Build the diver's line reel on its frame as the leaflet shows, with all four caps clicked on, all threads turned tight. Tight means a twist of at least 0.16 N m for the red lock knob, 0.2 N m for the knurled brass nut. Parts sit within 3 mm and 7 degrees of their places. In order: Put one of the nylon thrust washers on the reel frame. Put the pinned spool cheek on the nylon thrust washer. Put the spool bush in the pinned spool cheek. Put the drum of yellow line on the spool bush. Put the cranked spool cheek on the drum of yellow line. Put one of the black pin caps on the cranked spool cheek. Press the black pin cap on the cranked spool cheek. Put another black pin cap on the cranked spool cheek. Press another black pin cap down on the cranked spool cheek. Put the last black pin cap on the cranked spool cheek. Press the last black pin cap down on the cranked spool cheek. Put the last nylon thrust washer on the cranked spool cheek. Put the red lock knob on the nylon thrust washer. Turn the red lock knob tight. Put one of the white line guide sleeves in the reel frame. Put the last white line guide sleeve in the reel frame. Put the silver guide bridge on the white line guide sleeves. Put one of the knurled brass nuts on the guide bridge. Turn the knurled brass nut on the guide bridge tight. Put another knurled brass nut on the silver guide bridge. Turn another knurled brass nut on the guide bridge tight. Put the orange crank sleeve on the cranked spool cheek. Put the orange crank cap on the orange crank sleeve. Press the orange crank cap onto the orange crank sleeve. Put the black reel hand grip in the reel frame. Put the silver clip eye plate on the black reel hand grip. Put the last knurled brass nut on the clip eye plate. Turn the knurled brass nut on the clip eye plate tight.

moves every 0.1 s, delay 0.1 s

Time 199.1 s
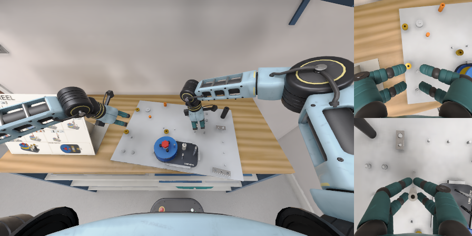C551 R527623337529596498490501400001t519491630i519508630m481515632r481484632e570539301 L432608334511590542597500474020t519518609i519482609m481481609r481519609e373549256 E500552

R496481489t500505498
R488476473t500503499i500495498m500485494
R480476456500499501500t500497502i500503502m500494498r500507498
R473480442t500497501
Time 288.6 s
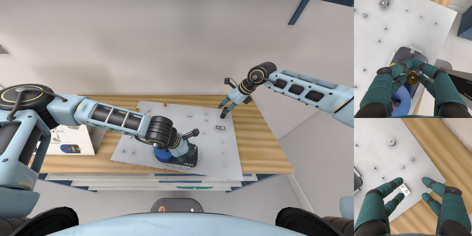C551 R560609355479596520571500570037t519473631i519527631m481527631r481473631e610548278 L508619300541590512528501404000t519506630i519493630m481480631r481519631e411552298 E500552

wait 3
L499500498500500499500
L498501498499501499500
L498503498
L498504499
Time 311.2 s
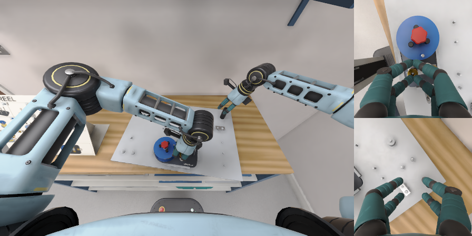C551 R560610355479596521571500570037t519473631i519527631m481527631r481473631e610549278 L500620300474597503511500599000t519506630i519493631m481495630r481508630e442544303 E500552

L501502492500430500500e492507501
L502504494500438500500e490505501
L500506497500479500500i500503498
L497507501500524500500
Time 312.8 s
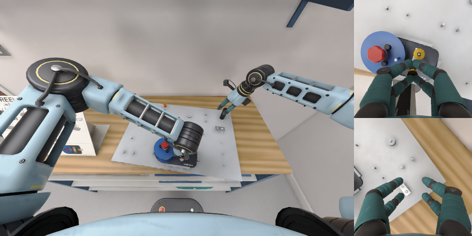C551 R560611355479596521571501570037t519473631i519527631m481527631r481473631e610549278 L504623303503597526600500491000t519506630i519493630m481495629r481507629e433539303 E500552

L505503496501571500500
L504503495501571500500
L503503494501571500500
L501503493500572500500m500501499r500499499
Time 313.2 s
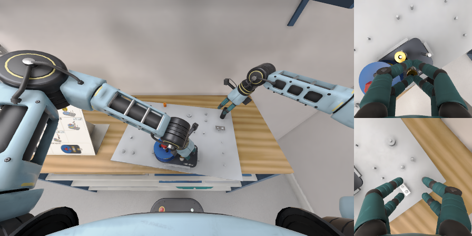C551 R560610355479596521571500570037t519473631i519527631m481527631r481473631e610549278 L507622301521597515557500418000t519506630i519493630m481495630r481508630e426536302 E500552

L500503493500572499500
L499503493500571499500
L497503493500571499500i500504499r500499500
L496502493500567499500
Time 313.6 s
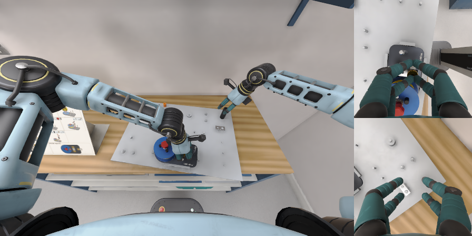C551 R560610355479596521571500570037t519473631i519527631m481527631r481473631e610549278 L507622299525597493475500403000t519506630i519493630m481495629r481509629e423540302 E500552

L497502495499548499500r500498500
Lm500501500
L499502499500508499500
hold
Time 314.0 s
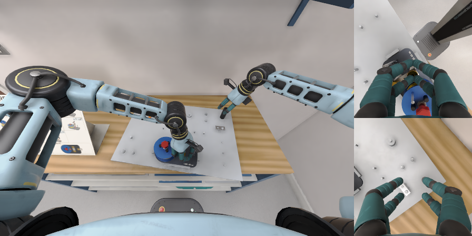C551 R560610355479596521571500570037t519473631i519527631m481527631r481473631e610549278 L507622297518596481431499428000t519506630i519493631m481495629r481509629e424544302 E500552

hold
L500498502500477499500e497491498
L502495504501453499500
L502494505501435499500r500497500
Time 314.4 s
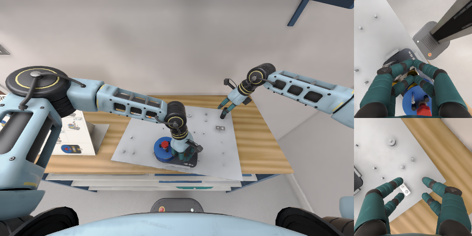C551 R560610355479596521571500570037t519473631i519527631m481527631r481473631e610549278 L507622297520596482435500424000t519506630i519493631m481495629r481509629e424543302 E500552

L501495505501431499500
L499497505500430499500m500502499
L498499505500430499500
L496500505500430500500
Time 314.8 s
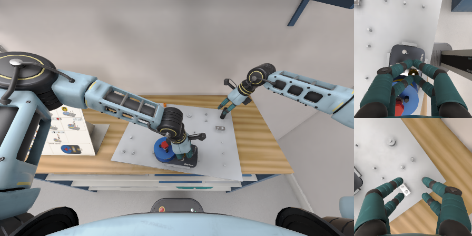C551 R560610355479596521571500570037t519473631i519527631m481527631r481473631e610549278 L508620300526596503510500401000t519506630i519493631m481494630r481508630e424535301 E500552

L495499505500429500500m500503499e522493502
L494499504501429499500r500497499
L493499502501430500500
L493499500501430500500i500503498
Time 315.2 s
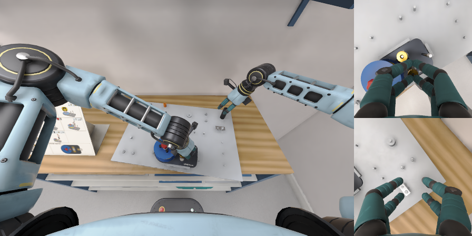C551 R560610355479596520571501570037t519473631i519527631m481527631r481473631e610549278 L506620302515597521583500444000t519506630i519493631m481494630r481508630e430533301 E500552

L493499499501430500500e527504502
L493500498501429500500
L492500496500430500500
L493500495500430500500
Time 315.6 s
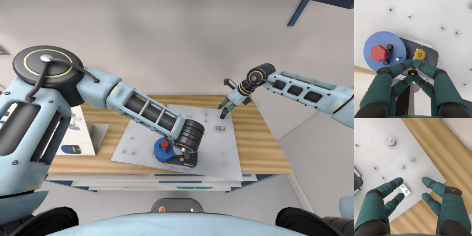C551 R560610355479596520571500570037t519473631i519527631m481527631r481473631e610549278 L503620303493596526596500527000t519506630i519493630m481494630r481508630e439534302 E500552

L494499494500430500500
L495500493500430500500
L497500492500430500500
L499500492500431500500m500504499r500497499e501506501
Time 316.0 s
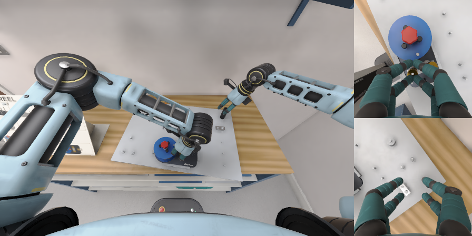C551 R560610355479596521571500570037t519473631i519527631m481527631r481473631e610549278 L501620301476597511542500591000t519506630i519493630m481494630r481508630e443538303 E500552

L500500492500430501500
L501502492500430500500
L501504493500438500500
L500505497500479500500
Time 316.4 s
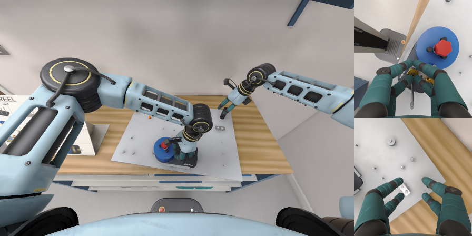C551 R560610355479596521571500570037t519473631i519527631m481527631r481473631e610549278 L501621298476596489458500591000t519506630i519493630m481495630r481508630e442540303 E500552

L497506502500524500500
L497505504500557500500
L497504505500568500500m500503499
L499504506500571501500
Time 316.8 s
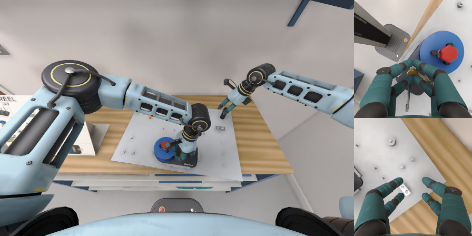C551 R560610355479596521571500570037t519473631i519527631m481527631r481473631e610549278 L501622298476597490462500592000t519506630i519493630m481495630r481508630e443541303 E500552

L500504506500571501500
L502504506500571501500
L503504505500572501500
L504503504500572501500e490491499
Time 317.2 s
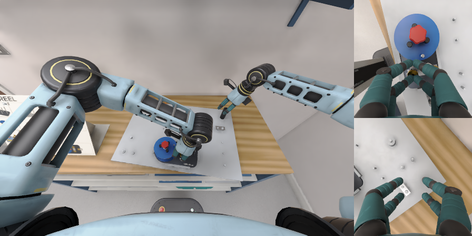C551 R560610355479596521571500570037t519473631i519527631m481527631r481473631e610549278 L501622301477597512545500589000t519506630i519493630m481495630r481508630e444539303 E500552

L505503503500572501500m500502499e488489498
L505504502500571501500
L506504500501571500500
L505503499501571500500r500498500
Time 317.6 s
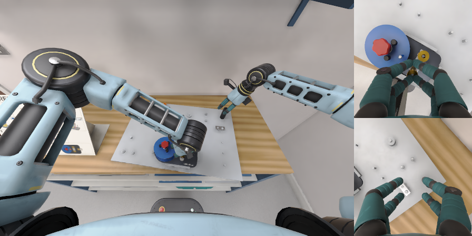C551 R560610355479596520571501570037t519473631i519527631m481527631r481473631e610549278 L503622303494597525597500523000t519506630i519493630m481495629r481507629e439535302 E500552

L505503497501571500500
L504503496501572500500e478496497
L503503495501572500500
L502503494501572500500r500499500
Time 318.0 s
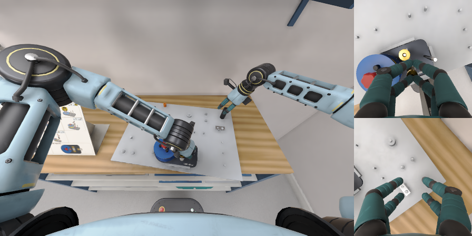C551 R560610355479596521571501570037t519473631i519527631m481527631r481473631e610549278 L506622302516597521581500441000t519506630i519493630m481495629r481507629e431533302 E500552

L501504494500571500500i500504499m500502500
L500504493500571499500
L498503493500571499500
L497503493500571499500
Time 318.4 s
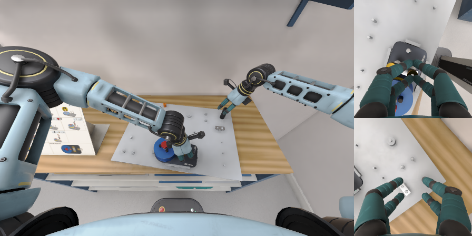C551 R560610355479596521571500570037t519473631i519527631m481527631r481473631e610549278 L508622300526597501507499400000t519506630i519493630m481495629r481508630e425535301 E500552

L496503494500568499500
L497503495500548499500
L498503497500525499500
hold
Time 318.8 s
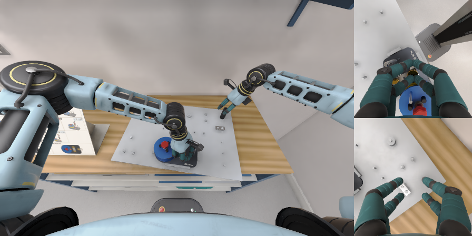C551 R560610355479596521571500570037t519473631i519527631m481527631r481473631e610549278 L507622297519597482432500427000t519506630i519493631m481495630r481509630e425542302 E500552

hold
hold
L500499502500477499500
L502495504500452499500e494483496
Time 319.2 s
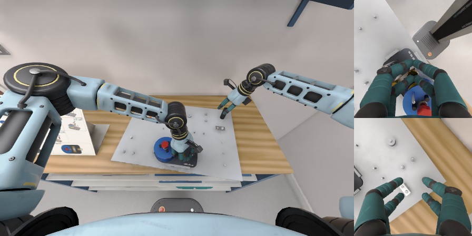C551 R560610355479596521571500570037t519473631i519527631m481527631r481473631e610549278 L507622297519597482431500428000t519506630i519493631m481495630r481509630e425541302 E500552

L502495505501435499500r500498499e497473494
L501496505501431499500
L499498505500431499500
L498498505500430499500m500502499r500497499
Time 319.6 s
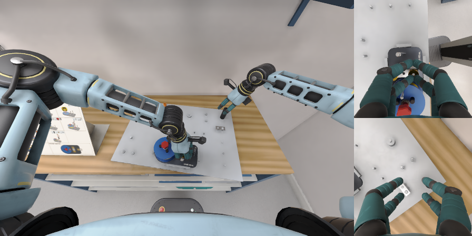C551 R560610355479596520571501570037t519473631i519527631m481527631r481473631e610549277 L508621299526597497489500401000t519506630i519493631m481495630r481509630e425534300 E500552

L496499505500430499500i500503498
L495499505501429500500
L494499504501429500500
L494499502501429500500e528499502
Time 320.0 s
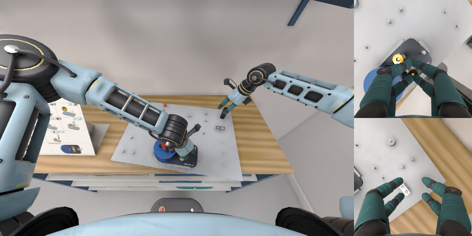C551 R560610355479596520571501570037t519473631i519527631m481527631r481473631e610549278 L506620302519597518568500427000t519506630i519493630m481495630r481508630e430529300 E500552

L493499500501430499500
L492500499501430500500
L492500498501430500500r500497499
L493500496500430500500
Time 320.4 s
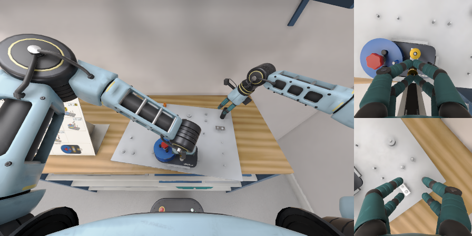C551 R560610355479596521571500570037t519473631i519527631m481527631r481473631e610549278 L504620303499596527600500505000t519506630i519493630m481495630r481508630e439530301 E500552

L493500495500430500500m500503499e518507501
L494500494500430500500
L495499493500430500500
L497499492500430500500
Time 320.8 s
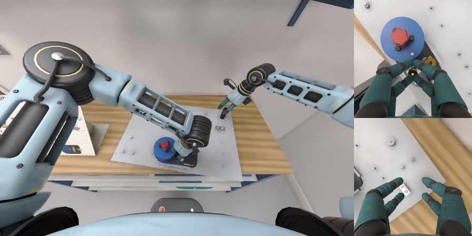C551 R560610355479596521571500570037t519473631i519527631m481527631r481473631e610549278 L501621302479597516560500580000t519506630i519493630m481495630r481508630e445533301 E500552

L498499492500430500500
L500501492500431500500
L501502492500431500500
L502504493500438500500r500496499
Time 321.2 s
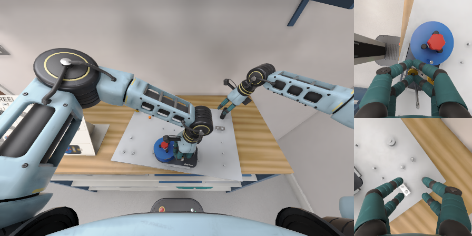C551 R560610355479596521571500570037t519473631i519527631m481527631r481473631e610549278 L500621298475597494478500598000t519506630i519493630m481495630r481508630e445535302 E500552

L500506497500478500500
L497506502500524500500
L497505504500557500500
L497504505500568500500t500497499r500497499e512497498
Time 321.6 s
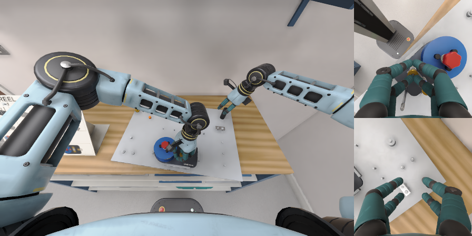C551 R560610355479596521571500570037t519473631i519527631m481527631r481473631e610549278 L501622298477597488453500588000t519506630i519493630m481495630r481508630e445537302 E500552

L499504506500571501500e511493497
L500504507500572501500e504494498
L502504506500572501500i500504499e501493498
L503504505500572501500e495494499
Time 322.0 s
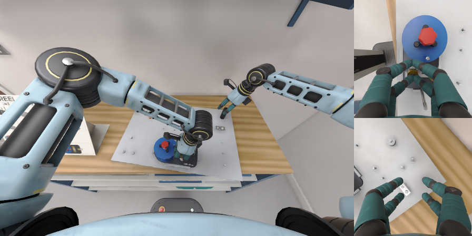C551 R560610355479596521571500570037t519473631i519527631m481527631r481473631e610549278 L501622301475597507525500597000t519505630i519492630m481495630r481508630e446534302 E500552

L504504504500571501500
L504504504501571501500
L505504502501571501500
L505504501501572501500t500498499m500502499r500498499
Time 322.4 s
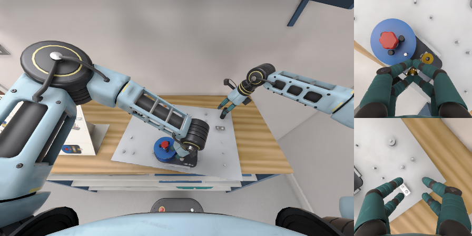C551 R560610355479596521571500570037t519473631i519527631m481527631r481473631e610549278 L503622303489597523590500544000t519505630i519492631m481495630r481507630e443532302 E500552

L505504500501572500500e478495498
L505504498501572500500e477495498
L504503497501571500500r500498500e477498498
L504503496501571500500e480500498
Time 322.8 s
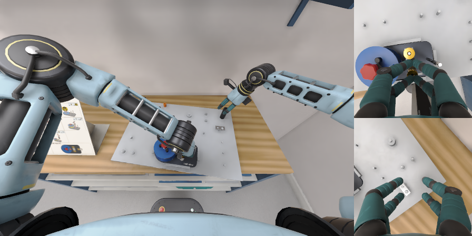C551 R560610355479596521571500570037t519473631i519527631m481527631r481473631e610549278 L506622303511597523591499459000t519506630i519493631m481495629r481508629e435529301 E500552

L503503495501571500500m500501500e481505499
L502503494501572499500t500499499i500503498r500499500e482511501
L500503493500572499500
L498503493500572499500
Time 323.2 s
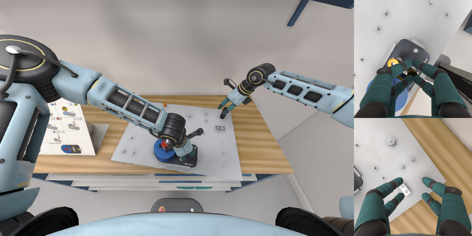C551 R560610355479596521571500570037t519473631i519527631m481527631r481473631e609549278 L508622300526597504518500402000t519506630i519493630m481495629r481508629e426532301 E500552

L497503493500571499500i500503499r500498500
L496503494500568499500
L497503495500548499500
hold
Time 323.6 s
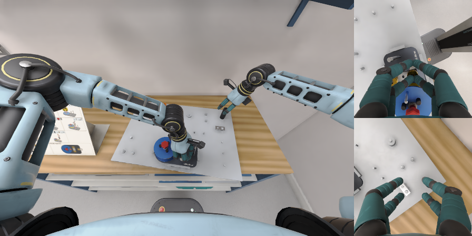C551 R560610355479596521571500570037t519473631i519527631m481527631r481473631e610549278 L507623297520597483439499421000t519506630i519493630m481495629r481509629e426540302 E500552

hold
hold
Lm500502500r500497500
L499502500t500498500
L498495500501497500500
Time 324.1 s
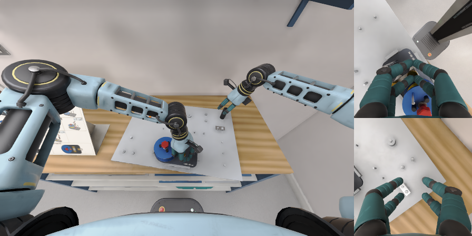C551 R560610355479596521571500570037t519473631i519527631m481527631r481473631e610549278 L507622297518596481430499428000t519506630i519493630m481495629r481509630e426540302 E500552

L497487499502490501500
L495485497503473503500t500503500i500498500m500497500r500502500e498475494
L493489493505456506500t500513501i500488501m500487501r500511501
L493494491504443510500t500519500i500482501m500481501r500516501
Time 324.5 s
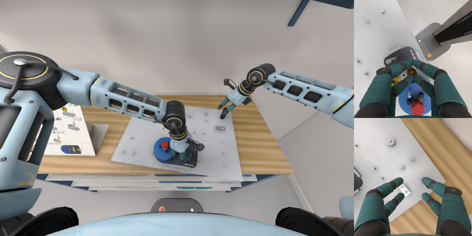C551 R560610355479596520571501570037t519473631i519527631m481527631r481473631e610549277 L506619296519597487446500416000t519508631i519492630m481493630r481509630e425536301 E500552

L495497490503438512500t500516500m500483501r500514501
L497498492500435512500m500490500
L499499493498434512500t500502500i500497500e532481495
L501498494496434511500r500501500e530486495
